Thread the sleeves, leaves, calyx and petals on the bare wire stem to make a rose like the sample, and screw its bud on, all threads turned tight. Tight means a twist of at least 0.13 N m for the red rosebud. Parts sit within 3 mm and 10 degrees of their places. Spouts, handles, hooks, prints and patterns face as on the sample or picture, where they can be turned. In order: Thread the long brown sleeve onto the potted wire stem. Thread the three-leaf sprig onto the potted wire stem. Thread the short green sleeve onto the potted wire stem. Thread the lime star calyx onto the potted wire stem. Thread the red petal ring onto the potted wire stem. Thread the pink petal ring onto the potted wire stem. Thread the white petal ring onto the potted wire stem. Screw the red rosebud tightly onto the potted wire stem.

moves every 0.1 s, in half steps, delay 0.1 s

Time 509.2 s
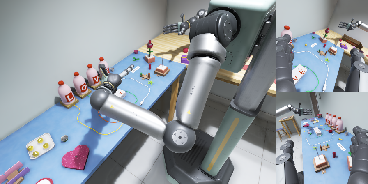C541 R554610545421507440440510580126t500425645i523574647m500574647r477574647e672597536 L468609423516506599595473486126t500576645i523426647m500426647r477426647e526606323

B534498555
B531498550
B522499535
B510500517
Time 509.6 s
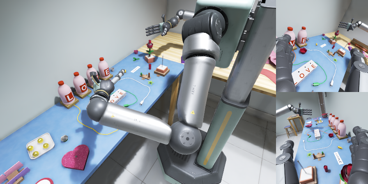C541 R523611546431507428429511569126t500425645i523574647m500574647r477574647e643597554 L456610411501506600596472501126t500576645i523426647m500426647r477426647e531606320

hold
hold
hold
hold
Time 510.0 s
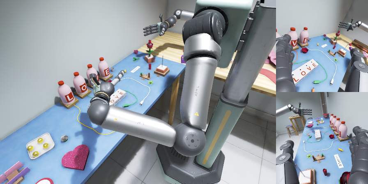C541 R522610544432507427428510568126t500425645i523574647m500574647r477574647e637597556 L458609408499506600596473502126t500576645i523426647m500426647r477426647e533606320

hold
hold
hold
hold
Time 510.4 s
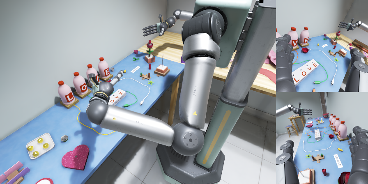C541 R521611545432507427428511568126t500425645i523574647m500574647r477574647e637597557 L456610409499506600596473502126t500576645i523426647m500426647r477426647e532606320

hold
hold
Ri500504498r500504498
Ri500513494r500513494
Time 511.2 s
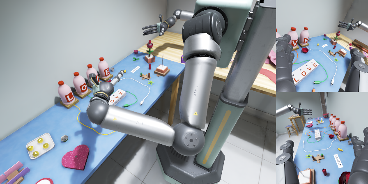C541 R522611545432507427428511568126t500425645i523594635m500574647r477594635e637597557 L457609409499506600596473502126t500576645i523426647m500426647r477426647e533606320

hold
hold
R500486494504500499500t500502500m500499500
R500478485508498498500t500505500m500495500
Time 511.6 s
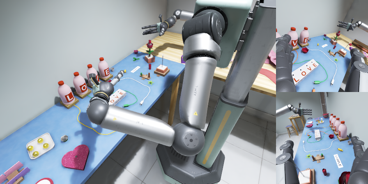C541 R521610545432507427428511568126t500424645i523602629m500574647r477602629e637597557 L457609409499506600596473502126t500576645i523426647m500426647r477426647e533606320

R498492468511496495500t500508500m500492500
R494516450515496492500t500510500m500490500
R491542438520494491500t500511500m500490500
R491558430526490489500t500509500m500489500
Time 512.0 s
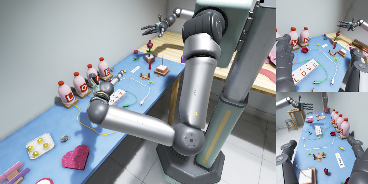C541 R520611536435517426426507567113t500433645i523602629m500564647r477602629e637597557 L457609409499506600596473502126t500576645i523426647m500426647r477426647e533606320

R491564430530488486500t500507499m500489499
R490568435532488486500t500506499m500489499
R490570436530486486500t500506500m500490500
R491570438530484486500t500507500m500489497
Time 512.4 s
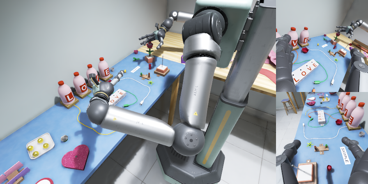C541 R518626522444539427421501561091t500442645i523602629m500551646r477602629e633598557 L457609409499506600596473502126t500576645i523426647m500426647r477426647e533606320

R491572440529484484500t500508500m500489493
R489572441527484485500t500509499m500488488
R489574441525482485500t500509499m500489487e432508501
R489576441525480485500t500509496m500490491e427496506
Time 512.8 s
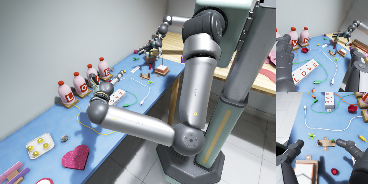C541 R515643508459559431414498550068t500450645i523602629m500536638r477602629e621602557 L457609409499506600596473502126t500576645i523426647m500426647r477426647e533606320

R489576447523482486500t500509493m500490495e426500500
R489572449519484487500t500509489m500490498e429512487
R491554463514490490500t500509487m500494499
R495534479509494496500t500510490m500495500
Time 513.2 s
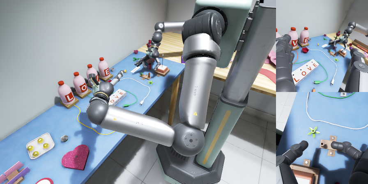C541 R513659497474573437408501538045t500462637i523602629m500524631r477602629e605603556 L456609409499506600596473502126t500576645i523426647m500426647r477426647e533606320

R501516489t500509494m500496500
R503504497t500508498
R502500500500500500500t500506500
Rt500506501
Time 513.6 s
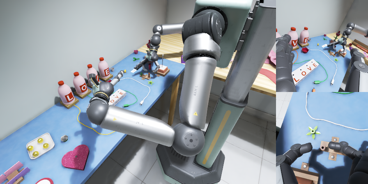C541 R512663495476575438407501537031t500472628i523602629m500520631r477602629e601605554 L457609409499506600596473502126t500576645i523426647m500426647r477426647e533606320

Rt500503500m500498499
R502498501t500507497i500496503m500489495r500496503
R502500501t500502500i500501500m500500501r500501500
R503508503t500502500i500501500m500499500r500501500
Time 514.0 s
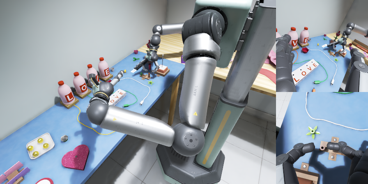C541 R512663495477575438407501536020t500477628i523601631m500515628r477601631e601605554 L456610409499506600596473502126t500576645i523426647m500426647r477426647e533606320

R503518505t500501501m500506502
R503526503m500503501
R502526501
R502522501i500502498r500502498
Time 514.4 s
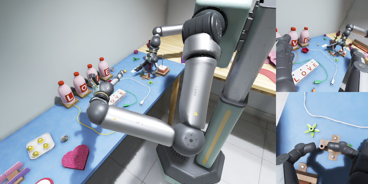C541 R513668496477575438407501536023t500478629i523601631m500519630r477601631e601606554 L457609409499506600596473502126t500576645i523426647m500426647r477426647e533606320

R502516501502500500500i500502498r500502498
hold
hold
hold
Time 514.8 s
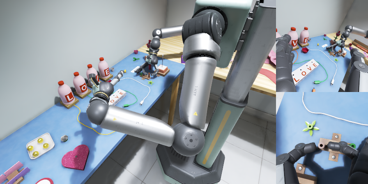C541 R513670496477576439407501536022t500479629i523601631m500519631r477601631e601607553 L457609409499506600596473502126t500576645i523426647m500426647r477426647e533606320

Ri500503497r500503497
hold
R504498501
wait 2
Ri500502498r500502498
Rt500504500m500496500
Rt500505500m500495500
Rm500495500
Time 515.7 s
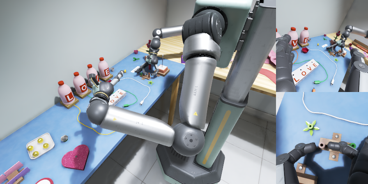C541 R513670496477576439407501536021t500479629i523600631m500519631r477600631e601607553 L457609409499506600596473502126t500576645i523426647m500426647r477426647e533606320

Rt500504500m500495500
Rt500503500m500496500
Rt500503500
Rt500501500m500499500
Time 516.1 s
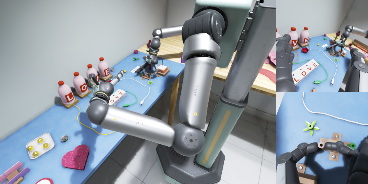C541 R513670496477576439407501536011t500484629i523600632m500513631r477600632e601607553 L457609409499506600596473502126t500576645i523426647m500426647r477426647e533606320

Rt500501499i500502498m500495498r500502498
Rt500503497i500499501m500491495r500499501
Rt500505496i500495504m500489493r500495504
R502490500i500493505m500491494r500493505
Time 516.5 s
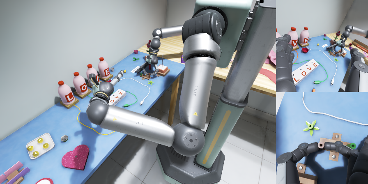C541 R513670496477576439407501536008t500485629i523599632m500510630r477599632e601607553 L457609409499506600596473502126t500576645i523426647m500426647r477426647e533606320

R502480500t500506497i500493505m500491495r500493505
R502468501i500493505r500493505
R502456501500498500500i500493504r500493504e494480516
R510438506500492500500i500493504m500491496r500493504e489454532
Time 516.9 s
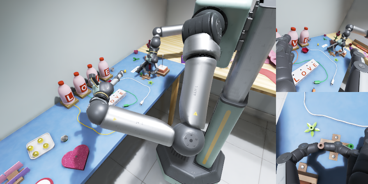C541 R513667496477576439407501536006t500486628i523592638m500509629r477592638e601606554 L457609409499506600596473502126t500576645i523426647m500426647r477426647e533606320

R523420509500484500500e489428546
R535412516500478500500t500505498i500494503m500492496r500494503e492412551
R544414520502476500500t500504498i500494503r500494503e498406548
R551416524500474500500t500504499m500493497e506404542
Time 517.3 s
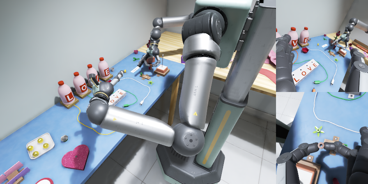C541 R517651498483576437404500527006t500486628i523584642m500510630r477584642e600592563 L456610409499506600596473502126t500576645i523426647m500426647r477426647e533606320

R560422526498474499500t500503499i500496502m500494497r500496502e513408534
R565432529498474499500i500497501m500495498r500497501e525418527
R570446532498476500500t500503499i500498501r500498501e534430520
R563466528498482500500t500502499i500501499m500496498r500501499e532452513
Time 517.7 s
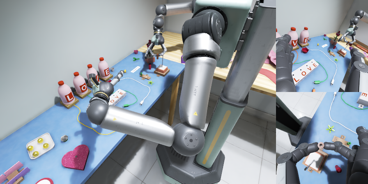C541 R529634504495576435400500508007t500485628i523579645m500510630r477579645e604572570 L457609409499506600596473502126t500576645i523426647m500426647r477426647e533606320

R546484519498488499500i500504498r500504498e526472506
R528496512i500506497m500497498r500506497
Ri500507497r500507497
Ri500506497r500506497
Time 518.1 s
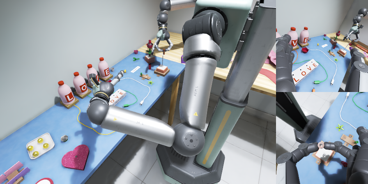C541 R539630508501575434400501499007t500485628i523581643m500510631r477581643e611565572 L457610409499506600596473502126t500576645i523426647m500426647r477426647e533607320

hold
Ri500501499m500495498r500501499
Rt500503499i500498501m500495497r500498501
R503500503i500496502m500494497r500496502
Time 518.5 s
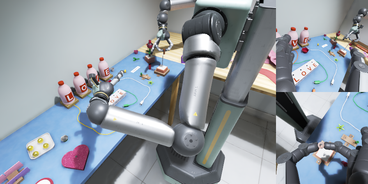C541 R539630509502575434400501499007t500485628i523586641m500510631r477586641e611565572 L457609409499506600596473502126t500576645i523426647m500426647r477426647e533607320

R501504514501500504500i500496502r500496502
R500506523501500506500
R498506525501500506500
R500504523
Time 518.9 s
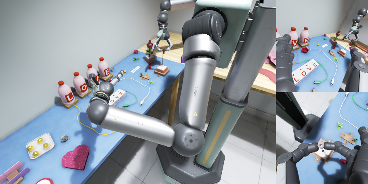C541 R539631512500576435400498499007t500485629i523583643m500510630r477583643e612565572 L457609409499506600596473502126t500576645i523426647m500426647r477426647e533607320

R501504514500500502500
R501504504i500501500m500496498r500501500
R502504500
R502502500i500501499r500501499
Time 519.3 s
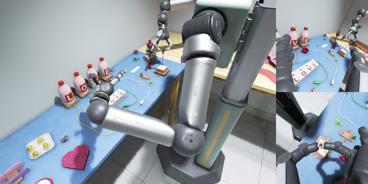C541 R539632514499576435400497499007t500485629i523583643m500510630r477583643e613565572 L457609409499506600596473502126t500576645i523426647m500426647r477426647e533607320

R502504500i500501499r500501499
R502506500
R502512500
R502524500
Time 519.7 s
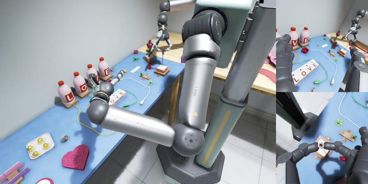C541 R539633514499576435400497499007t500485629i523584642m500510630r477584642e613565572 L457609409499506600596473502126t500576645i523426647m500426647r477426647e533607320

R502544500
R502562500i500502499r500502499
R502570500
R502572500
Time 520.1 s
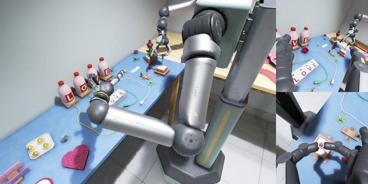C541 R539644514499576435400497498007t500485629i523585641m500510631r477585641e611569572 L457609409499506600596473502126t500576645i523426647m500426647r477426647e533607320

R504570499
R502560500
R502542500
R502524500
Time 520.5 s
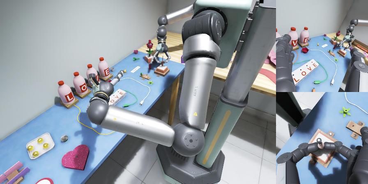C541 R539658514499576435400497498007t500485629i523586641m500510631r477586641e609575570 L457609409499506600596473502126t500576645i523426647m500426647r477426647e533607320

hold
R502500500
hold
R502498500498500500500
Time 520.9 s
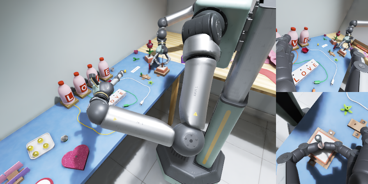C541 R539661514499576435400497499007t500485629i523586641m500510631r477586641e608576570 L457609409499506600596473502126t500576645i523426647m500426647r477426647e533607320

hold
hold
R502500501500500502500t500502499m500497498
Rt500501500m500499500
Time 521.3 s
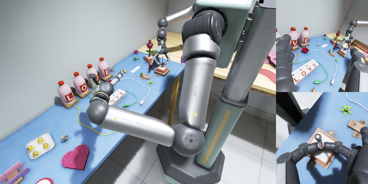C541 R539660514499575434400497499007t500485629i523586641m500510631r477586641e608576570 L457609409499506600596473502126t500576645i523426647m500426647r477426647e533607320

R502498500500498502500t500499500m500501500
R502494500
R502480500500500500500t500498500
R502460500500502498500m500501500
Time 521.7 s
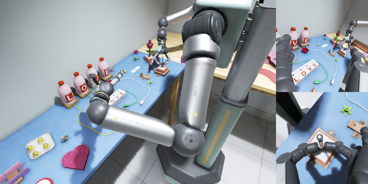C541 R539660514499576435400496498010t500484629i523586641m500512631r477586641e609576570 L457609409499506600596473502126t500576645i523426647m500426647r477426647e533607320

R502432500t500496500m500504500e510466508
R502408500t500493500i500506496m500508500r500506496
R502396500t500490501i500511493m500511500r500511493
R502394500502498501500i500513491r500513491
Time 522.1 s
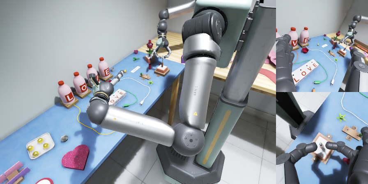C541 R539644514498576435400497499019t500480629i523588639m500516631r477588639e611570571 L457609409499506600596473502126t500576645i523426647m500426647r477426647e533606320

R497392505512494505500t500496500i500511492r500511492e496448509
R490394511518490508500e484426510
R477402522523486511500i500504497r500504497e472414503
R464412536525484510500i500502498r500502498e459408500
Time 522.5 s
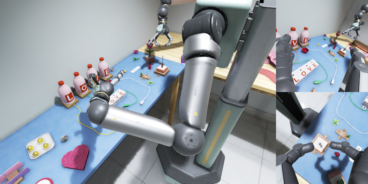C541 R537621516498582443401492493031t500474629i523601631m500523631r477601631e612558573 L457609409499506600596473502126t500576645i523426647m500426647r477426647e533606320

R449434552527482510500i500501499r500501499e444408491
R438456563528480512500e436412483
R431482571530480511500e434418477
R430504573531480509500e431424472
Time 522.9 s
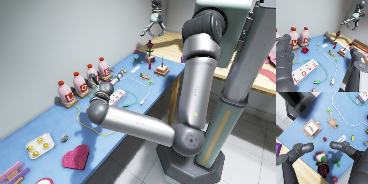C541 R525609529497592460403487477031t500474629i523602630m500523631r477602630e602539572 L456609409499506600596473502126t500576645i523426647m500426647r477426647e533606320

R434522572531480509500e431444470
R435534570531482509500e431472472
R438548565529482507500e430496474
R439558563526482506500
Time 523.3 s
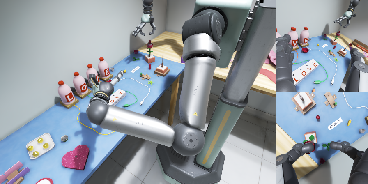C541 R510614545497598481409489461031t500474629i523602630m500523631r477602630e587527565 L457610409499506600596473502126t500576645i523426647m500426647r477426647e533606320

R443566560524484504500
R448574556519488503500
R453580551511494503500
R456584548
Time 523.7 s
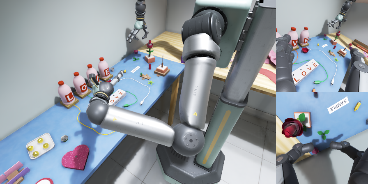C541 R497628559496600496413495450031t500474629i523602630m500523631r477602630e573531560 L456610409499506600596473502126t500576645i523426647m500426647r477426647e533606320

R462592545
R467598539
R473602532
R478604526
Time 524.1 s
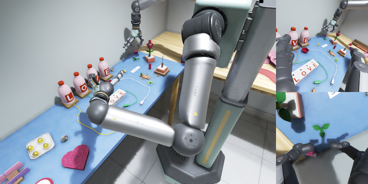C541 R488647568496600497414495450031t500474629i523602630m500523631r477602630e561543555 L456609409499506600596473502126t500576645i523426647m500426647r477426647e533606320

R486602518
R492596510
R500576506
R502552501500500500500
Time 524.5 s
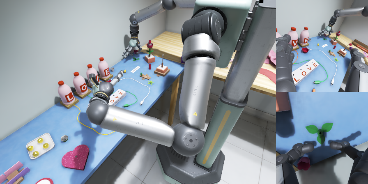C541 R485669572496600497414495450031t500474629i523602630m500523631r477602630e552560548 L456610409499506600596473502126t500576645i523426647m500426647r477426647e533606320

R502522500
R504508499
hold
hold
hold
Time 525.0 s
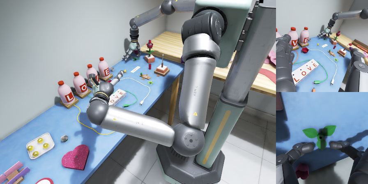C541 R485673572496600497414495450031t500474629i523602630m500523631r477602630e549567544 L457609409499506600596473502126t500576645i523426647m500426647r477426647e533606320

R504498499
R504502499
R504506499500500502500
R504512499
R504518501
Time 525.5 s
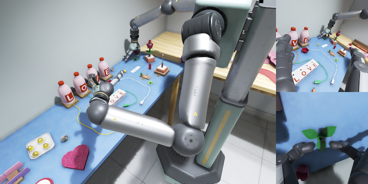C541 R485674572495600497414494450031t500474629i523602630m500523631r477602630e550567544 L456610409499506600596473502126t500576645i523426647m500426647r477426647e533606320

R504516501
R502506500
hold
hold
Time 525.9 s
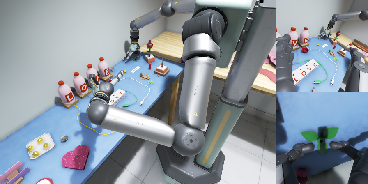C541 R485677572495600497414494450031t500475628i523602630m500523631r477602630e549569543 L457609409499506600596473502126t500576645i523426647m500426647r477426647e533606320

hold
Rt500503501m500496500
Rt500504501m500494500
Rt500504501
Rt500504501m500494500
Rm500494500
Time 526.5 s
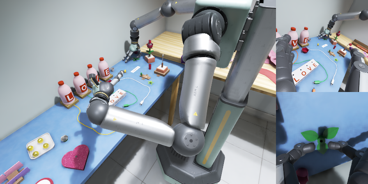C541 R485677573495600497414494450024t500477628i523602630m500519631r477602630e549570542 L457609409499506600596473502126t500576645i523426647m500426647r477426647e533606320

Rm500494499
Rt500503500m500494499
Rt500504500m500495499
Rt500504500m500495500
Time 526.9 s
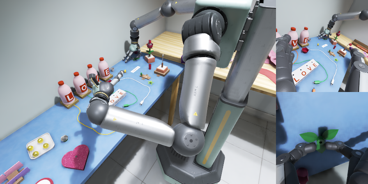C541 R485677573495600497414494449015t500480629i523602630m500513631r477602630e549570542 L457609409499506600596473502126t500576645i523426647m500426647r477426647e533606320

Rt500499500m500499499
Rt500501499i500498502m500497498r500498502
Rt500501499i500494505m500497498r500494505
R504492499t500503499m500495498
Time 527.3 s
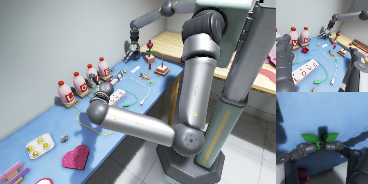C541 R484677572495600497414494449010t500482628i523602630m500510630r477602630e549570542 L456609409499506600596473502126t500576645i523426647m500426647r477426647e533606320

R504476499500502500500i500494505m500496499r500494505
R506450499i500494505m500496499r500494505
R509422494502502501500t500503500i500493505r500493505
R514402488t500504499i500496503m500496498r500496503
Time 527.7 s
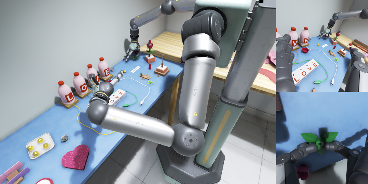C541 R484672572495600497413494450008t500482628i523595635m500508630r477595635e550565545 L456610409499506600596473502126t500576645i523426647m500426647r477426647e533606320

R519396485502502500500i500499501m500495498r500499501
R522396480504502499500t500505498i500498501m500494497r500498501
R523394478504504499500m500492496
R529398474502504500500
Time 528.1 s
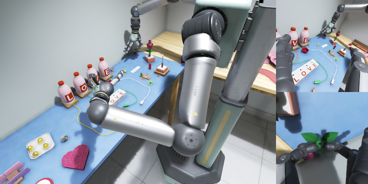C541 R488651569494600500413495451007t500483629i523592638m500508630r477592638e560549555 L457609409499506600596473502126t500576645i523426647m500426647r477426647e533606320

R532400471502504500500t500505498i500495503r500495503
R537402466504502499500i500494504r500494504e536440512
R542408461504502499500e536430505
R550418452504504499500e540430502
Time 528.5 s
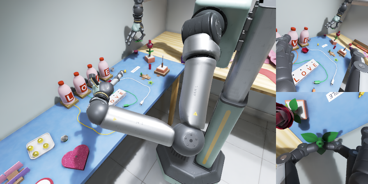C541 R494629563494600503411496454007t500484629i523586641m500508631r477586641e569536560 L457609409499506600596473502126t500576645i523426647m500426647r477426647e533606320

R558434442502504500500e541434500
R568460435502504500500i500501499r500501499e542454504
R573490430502504500500e537480509
R575520430504504499500
